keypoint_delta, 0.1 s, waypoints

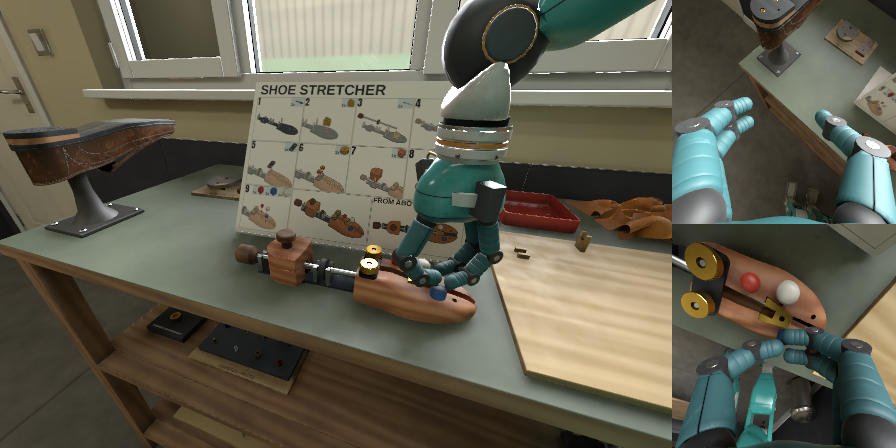R 122 203 241, 0 100 -1, 97 0 22, 0, tips 0 -9 130, 12 7 131, -12 6 131. L -395 -5 263, -23 79 58, 93 0 37, 69, tips 0 44 145, 12 -43 147, -12 -43 147. Base. Head -7 28. Camera 254, 0 46 89, 100 0 0

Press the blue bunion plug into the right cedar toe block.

R500502499496500501504500503t500501498i500499499m500499499 L500500500505500502496500498t500500500i500500500m500500500 B500500500 E504500
